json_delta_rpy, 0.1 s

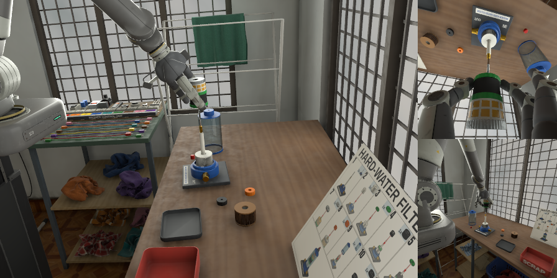R 571 234 1115, 47 21 -86, -41 91 0, 52, tips 0 -39 176, 30 94 177, 0 36 178, -30 94 177. Base. Camera 844 -839 1437, -21 90 -38, 98 19 -8

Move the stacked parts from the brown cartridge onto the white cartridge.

{"arm": {"position": {"x": 0.8, "y": 0.3, "z": -2.3}, "grip": 0.24}}
